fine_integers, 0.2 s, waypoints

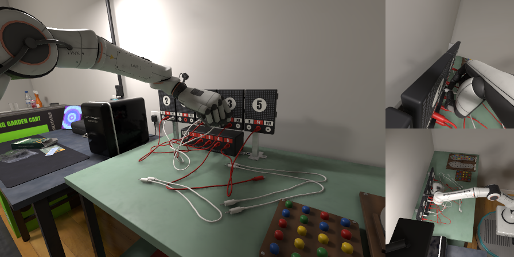R 837 -73 899, 39 -19 -90, -1 -98 20, 0, tips 22 54 154, 26 79 158, 9 64 89, -14 61 79, -31 60 72. Base. Camera 224 -402 1097, 77 58 -28, 59 -81 -6
83732,-7341,89939,28844,422,5821,0,2183,5447,15441,2614,7869,15751,910,6358,8908,-1448,6106,7929,-3115,5965,7177,0,0,0

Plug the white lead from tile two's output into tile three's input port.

84017,-7195,90262,28804,474,5922,0,2966,7991,13887,3183,5224,13889,908,6363,8901,-1511,6144,7933,-3038,5977,7174,-4,10,1
